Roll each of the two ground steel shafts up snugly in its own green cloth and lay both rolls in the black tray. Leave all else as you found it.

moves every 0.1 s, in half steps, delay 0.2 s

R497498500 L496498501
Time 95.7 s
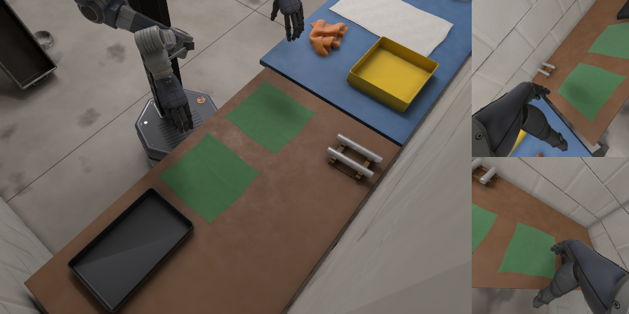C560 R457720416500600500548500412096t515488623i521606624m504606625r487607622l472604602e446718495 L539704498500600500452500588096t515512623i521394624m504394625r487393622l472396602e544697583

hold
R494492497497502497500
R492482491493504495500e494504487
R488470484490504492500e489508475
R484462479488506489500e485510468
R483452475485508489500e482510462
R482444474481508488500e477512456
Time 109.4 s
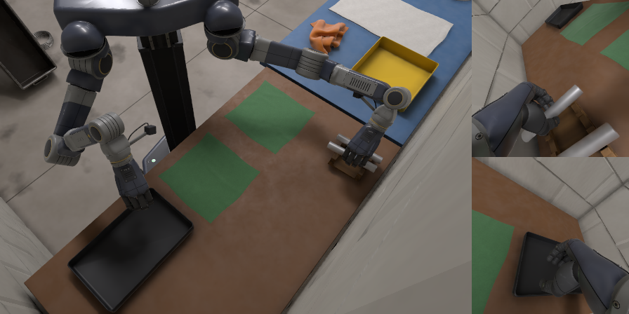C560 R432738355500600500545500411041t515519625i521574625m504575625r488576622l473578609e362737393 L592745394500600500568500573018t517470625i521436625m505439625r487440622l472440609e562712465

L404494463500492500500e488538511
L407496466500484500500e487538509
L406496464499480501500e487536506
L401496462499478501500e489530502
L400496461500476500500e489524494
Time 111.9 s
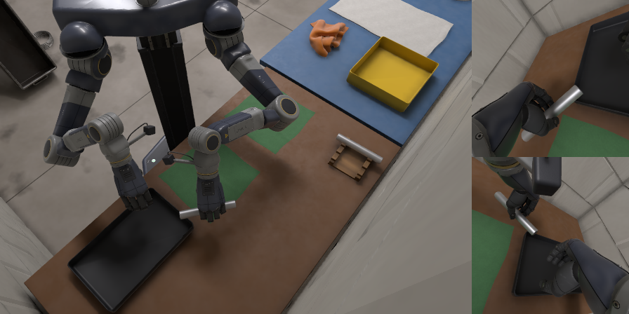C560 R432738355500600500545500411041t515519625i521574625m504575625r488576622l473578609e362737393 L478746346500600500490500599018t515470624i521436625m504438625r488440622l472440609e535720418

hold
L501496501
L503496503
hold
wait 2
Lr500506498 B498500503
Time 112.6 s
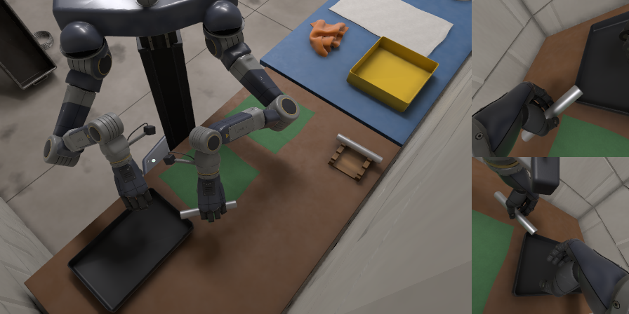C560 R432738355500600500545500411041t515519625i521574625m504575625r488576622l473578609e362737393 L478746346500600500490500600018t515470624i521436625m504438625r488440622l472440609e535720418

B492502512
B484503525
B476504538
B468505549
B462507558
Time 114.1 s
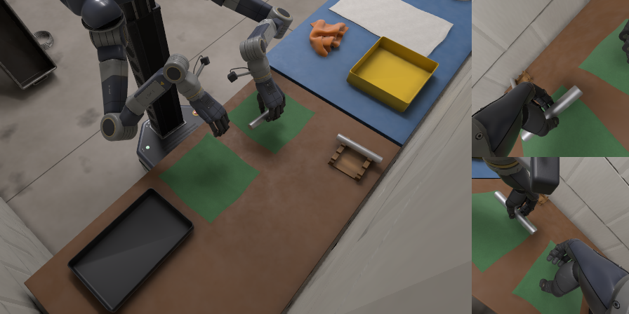C560 R483738422500600500585500448041t515519625i521574625m504575625r488576622l473578609e403737415 L527746439500600500439500579018t515470624i521437625m504439625r487440622l472440609e539721526

B491502515
hold
hold
hold
hold
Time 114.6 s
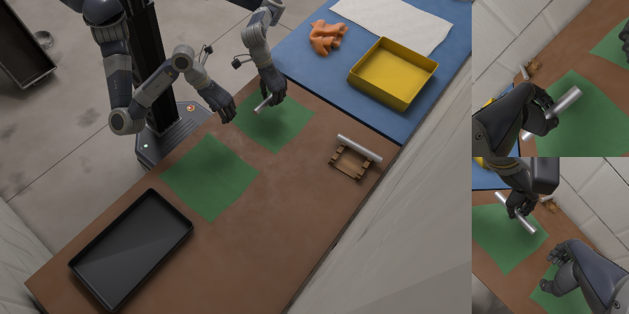C560 R487738431500600500589500454041t515519625i521574625m504575625r488576622l473578609e408737421 L530746452500600500434500575018t515470624i521437625m504439625r487440622l472440609e533721544

hold
hold
hold
hold
hold
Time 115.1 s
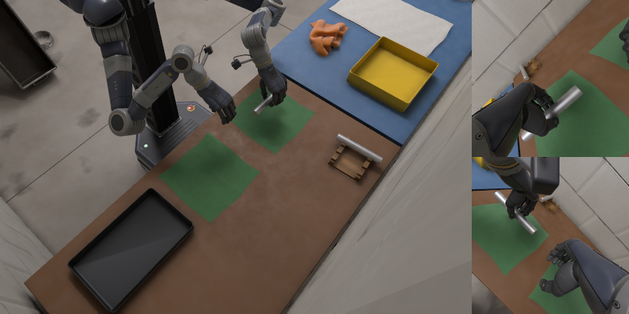C560 R487738431500600500589500454041t515519625i521574625m504575625r488576622l473578609e408737421 L530746452500600500434500575018t515470624i521437625m504439625r487440622l472440609e533720543

hold
L497506503
L497522503500502500500
L499538501500504500500
L500544503500504500500t498473490r501507497
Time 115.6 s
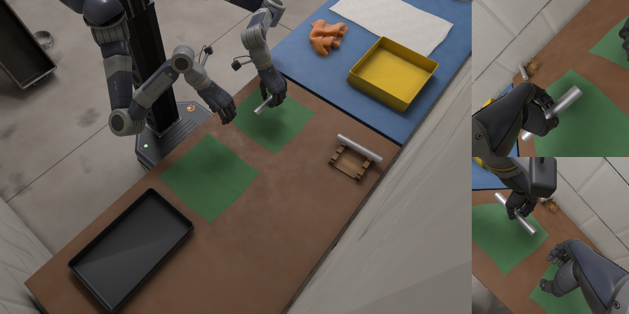C560 R487738431500600500589500454041t515519625i521574625m504575625r488576622l473578609e408737421 L530749452500600500434499575018t515470624i521437625m504439625r487440622l472440609e533722544

L498542504500504500500
L497532503
L499522501499502499500e497508506
L499516501e498504504
L499510501e499504501
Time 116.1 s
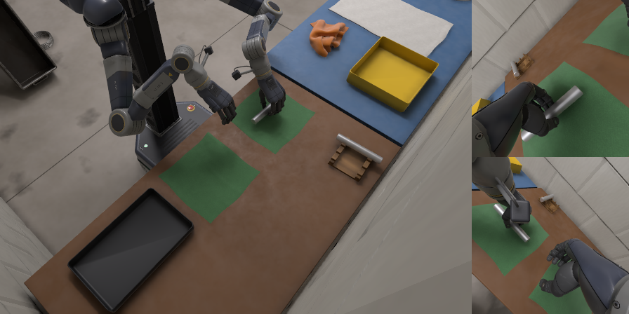C560 R487738431500600500589500454041t515519625i521574625m504575625r488576622l473578609e408737421 L530761452500600500437500577018t515471624i521437625m504439625r487440622l472440609e531728547

L497506503e499502499
hold
hold
L499494501t503470489i499514496r500504499l500502500
hold
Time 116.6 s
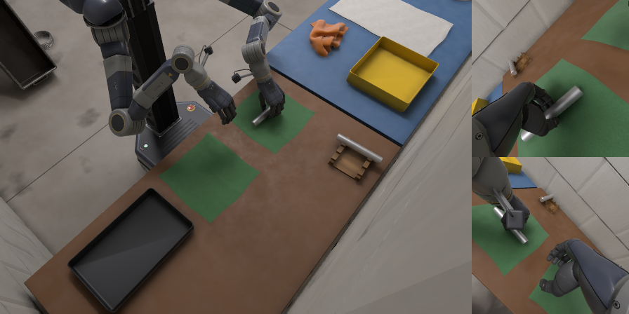C560 R487738431500600500589500454041t515519625i521574625m504575625r488576622l473578609e408737421 L530763452500600500437500577018t515471624i521437625m504439625r487440622l472440609e530729548

L499498501t503471489l500501500
Lt500481493i500509497m500504498r501499499l500496500
Lt499498498i501498499m500494499r500490500l499488501
L499496501t498510500i501491500m500489500r500485500l500484500
Lt498512500i501490500m500488500r500487500
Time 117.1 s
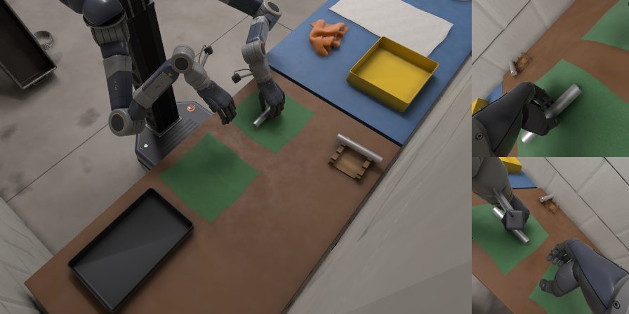C560 R487738431500600500589500454041t515519625i521574625m504575625r488576622l473578609e408737421 L530763452500600500437500577018t517470624i520435625m504438625r487439622l472439609e530729548

Lt499512500i500492500l501492499
Lt500505500i500497500m500497500
Lt500501500
Li500501500
hold
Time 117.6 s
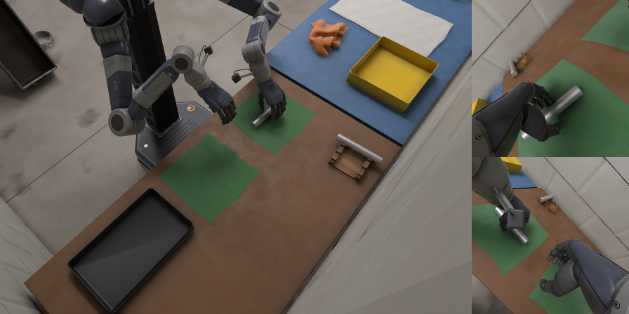C560 R487738431500600500589500454041t515519625i521574625m504575625r488576622l473578609e408737421 L530763452500600500437500577042t515482624i521424625m504425625r487424622l473423609e530729548

L499496501
hold
L499492501
L499480501
R500500503 L498466504
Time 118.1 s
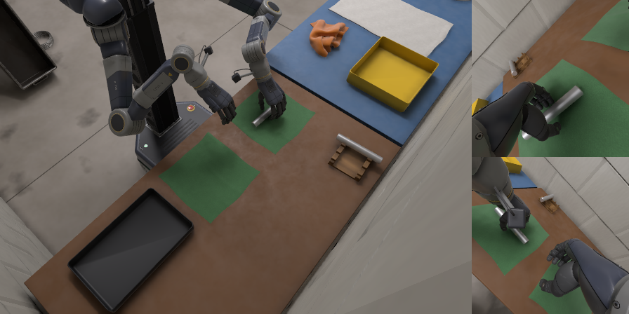C560 R487738431500600500589500454041t515519625i521574625m504575625r488576622l473578609e408737421 L530762452500600500437500577041t515482624i521425625m504425625r487424622l473423609e531729548

R508512515 L499456520500502500500
R517526528 L501452540500504500500
R528540542 L502470568500508500500e510496559
R535550554 L504492591500512500500e501512588
R534552553 L504506596500514500500e489522599
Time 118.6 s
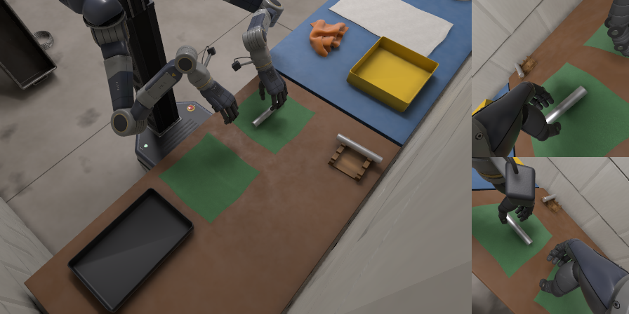C560 R490742435500600500589500454041t515519625i521574625m504575625r488576622l473578609e409738422 L530753458500600500439500579041t515482624i521425625m504425625r487424622l473423609e532726550

R529550544 L503512587500514500500
R522548534 L501524567
R516544526 L499534547
R509536516 L499532528
R507526510 L499524517
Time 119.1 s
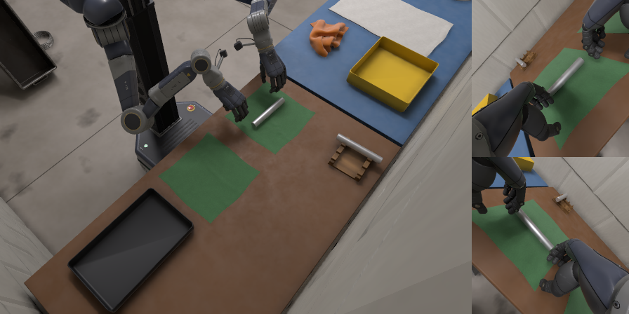C560 R499758448500600500589500454041t515519625i521574625m504575625r488576622l473578609e414746430 L531758481500600499447501585041t515482624i521425625m504425625r487424621l473423609e527733577

R503512506 L498514507500502500500
hold
hold
hold
R496502498 L497502503
R493506498499500499500 L496508501501498499500
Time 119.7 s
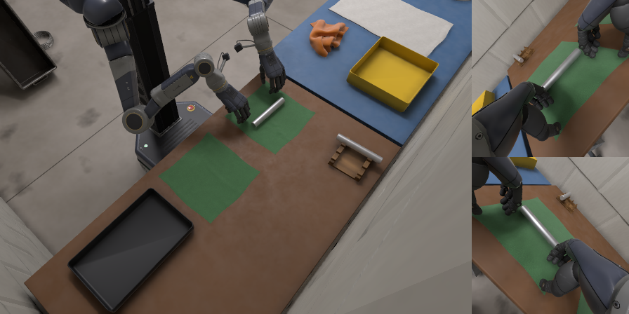C560 R500761449500600500589500454041t515519625i521574625m504575625r488576622l473578609e414747431 L531761483500600499447501585041t515482624i521425625m504425625r487424621l473423609e525736580

R494508500 L496510501
R496506501 L496510501
R497504500 L497510500
R499504501 L499510501
L499510501501500501500
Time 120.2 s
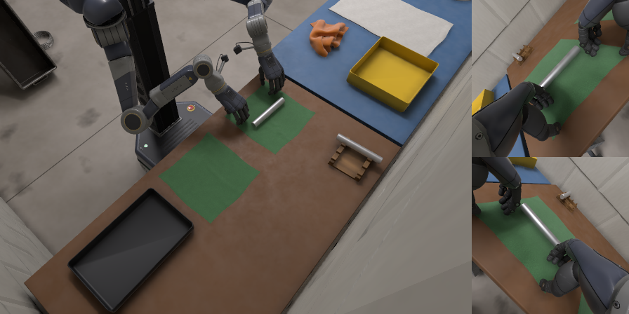C560 R499763449501600499589499454041t515519625i521574625m504575625r488576622l473578609e412749432 L531763483501600500447501585041t515482624i521425625m504425625r487424622l473423609e524737580

R500504500
L499508501r500503500l500503500
R499504499 L499508501t501495500i500502500m500501500r500506500l500506500
Lt501491499i500504500m500502500l500505500
Lt501490499
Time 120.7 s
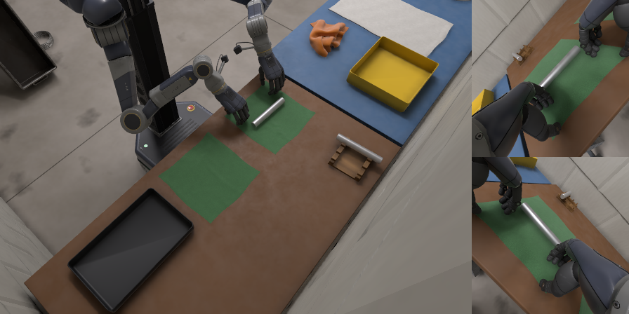C560 R499763449501600499589499454042t515518625i521574625m504575625r488576622l473578609e412749433 L531763483500600500447500585041t515482624i521426625m504425625r487427622l473426609e524737580

Lt500494500i500504500m500502500r500502500l500502500
R499504501 Lt500499500m500502500r500503500l500503500
Lm500502500l500503500
Rt499501499 Lt500502500m500502500r500502500
Lt500503501
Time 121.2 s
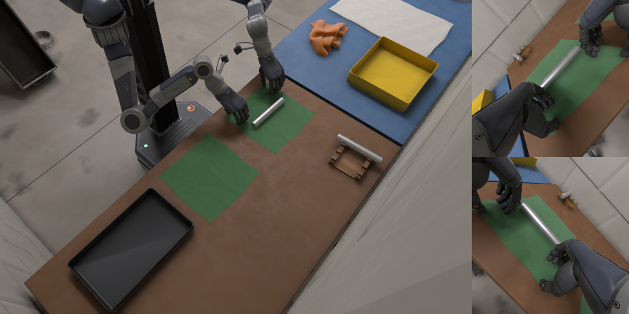C560 R499763449501600500589499454042t515518624i521574625m504575625r488576622l473578609e412749433 L531763483501600499447501584030t516473623i521428625m504429625r487433621l472431609e524737580

R500504500t500506500i500495500m500496500r500495500l500495500 L499508501t500498500i500504500m500502500r500501500l500501500
R501504499t500504500 L499506499t500493499i500507499m500503500
R503506497t500504500i500495500m500496500r500495500l500495500 L500506497t500491499i500508499r500501500l500501500
R506506497t500504500i500494500m500496500r500495500l500495500 L502508496t500493499i500507499m500503500r500502500l500502500
R504504499i500494500m500496500r500495500l500495500 L502506496t500495499i500506499m500503500r500503500l500503500
R503504497i500494500m500496500r500495500l500495500 L502506496t500496499i500506499m500503500r500504500l500504500
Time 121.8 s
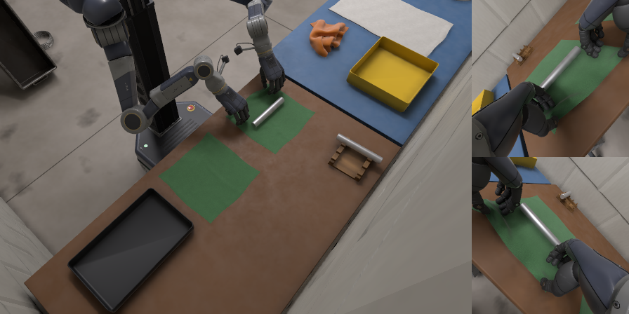C560 R500764448501600499589499454034t515522624i521570625m504571625r488570622l473572609e412749432 L531764482501600499446501584019t516467623i521433625m504433625r488434621l472432609e524737579

R503506497t500504500i500494499m500496500r500495500l500495500 L500508497m500502500
R504506499t500504500i500494499m500496500r500495500l500495500 L500506497t500497500i500504500m500501500r500502500l500502500
R504506499t500504500i500494500m500496500r500494500l500495500 L500506497m500501500r500502500l500502500
R506506497t501505500m500496500r500494500l500495500 L502508496t500498500i500503500r500502500l500502500
R506506497t501506500i500496500m500496500r500494500l500495500 L502508496t500497499i500503499m500502500r500503500l500503500
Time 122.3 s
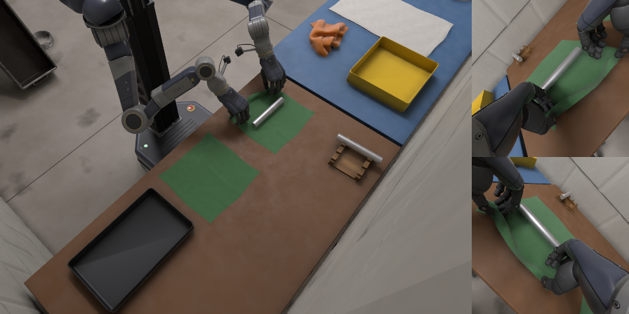C560 R502763448501600500589499454022t514525624i521560625m504563625r488561622l472563609e413748432 L532764481501600500446501584008t516461622i521439624m504438624r488439621l472437609e525737578

R506506497t501506500i500495500m500496500r500494500l500495500 L502508496i500502500m500502500
R504506496t501507500i500495500m500496500r500494500l500495500 L503506494r500502500
R504506496t500507500i500495500m500495500r500494500l500495500 L503506494t500499500i500501501m500500501l500501500
R506506497t500507499i500494499m500495500r500494500l500495500 Lm500500501r500501500
Rt500507499i500494499m500495500l500495500 L501508499t500498500r500501500l500501500
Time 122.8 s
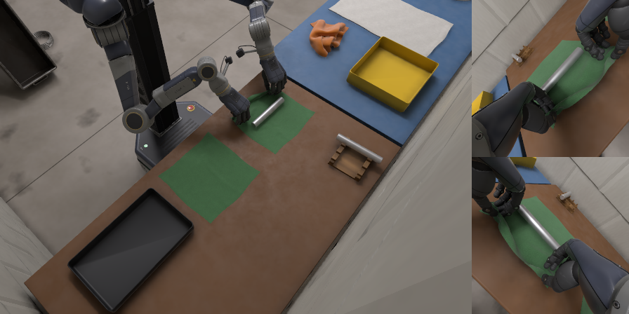C560 R503763447501600500589499454009t515531625i521553626m504557625r488551622l472555609e414747432 L533764479500600500447500585001t516459621i521445623m504442623r488442621l472440609e525736576

R501506499t500507500i500495499m500495500l501496500 Lt500497500i500500501m500500501r500502500l500502500
Rm500495500 L500508500
Rt500507500m500495500 Lt500496499i500501500m500501501r500502500l500502500
Rt500509499m500496500 Lt500495498
Rt501510499 Lm500501500l500502500
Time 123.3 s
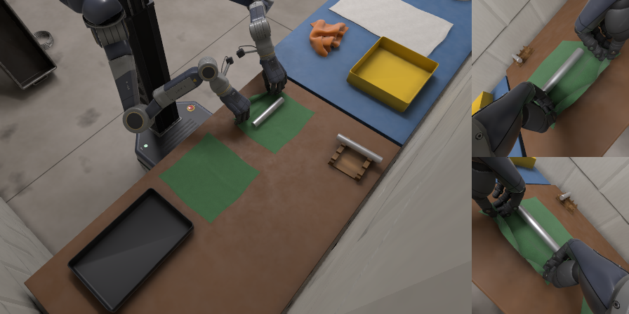C560 R504763447501600499589499454000t514536626i521548625m504549626r488547622l473549609e415747432 L533764479501600500447501585000t516459622i521445624m504443624r488445621l472443609e525736576

Rt501508498i499497499 Li500502500r500501500
Rt501513496i499494498m500497498
Rt502518493i499491496m500495497
hold
Rt502518494 L499508501m500501500
R500504500 L499506501
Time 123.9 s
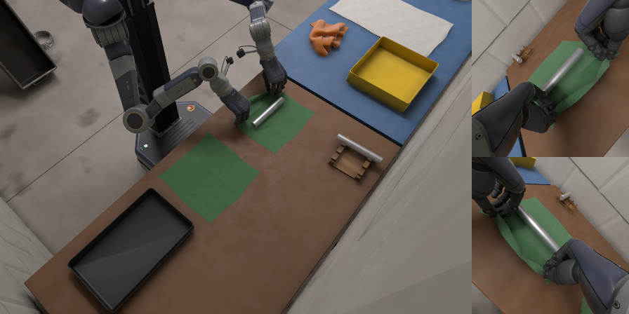C560 R504763447501600499589499454000t514538626i522549625m503548626r488547622l473549609e415747432 L534764479501600499447501585000t516460622i521446624m504444624r488446621l472444609e525736576

L499504501
R499502501
L499502501t501494498r500501500
hold
R499500501
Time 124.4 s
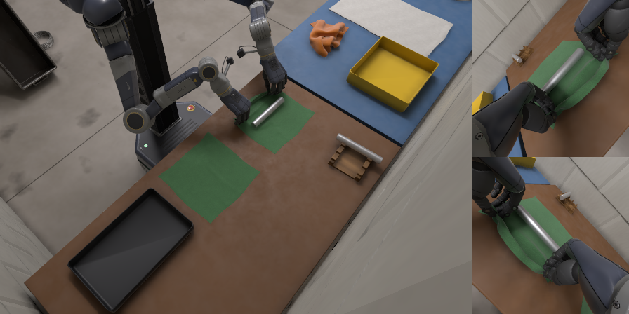C560 R504763446501600499589499454000t514539625i522549625m503548626r488547622l473549609e415747432 L534764479500600500447500585000t516460622i521446624m504445624r488446622l472444609e526736576

Li500502499
R499496501 L500498500
R500488500 L500494500
R506478495 L500486497
R513470488 L503478494
R515470484 L509476492
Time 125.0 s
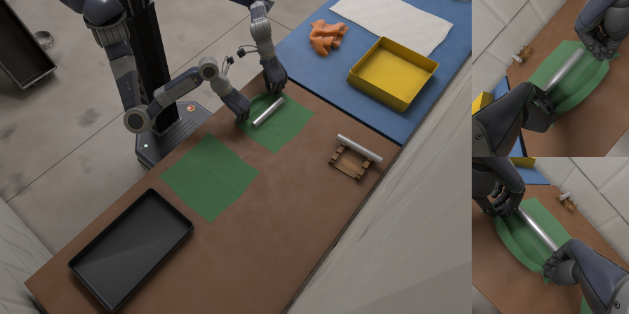C560 R504762446501600499589499454000t514540625i522549625m503548626r488547622l473549609e416746431 L534763479500600500447500585000t516459622i521445624m504445624r488447621l472444609e526736576

R514478485 L513476488
R509486489 L512476486
L511482488
L505490493
R499500501
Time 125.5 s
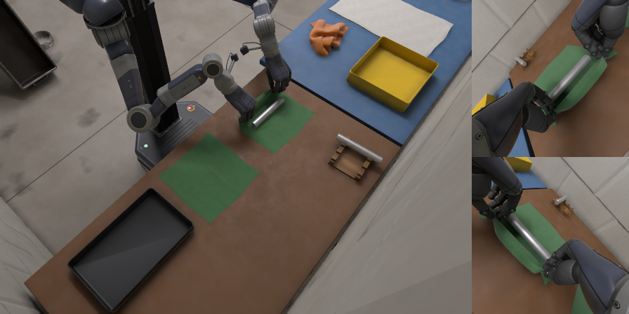C560 R508756443501600499589499454000t514540625i522549625m503548626r488547622l473549609e420742429 L537757476500600500446500584000t516458622i521445624m504445624r488447621l472445609e529732572

L499498501
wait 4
R497500500
hold
hold
L500498500
R504496496 L506494495
R512492489 L511492488
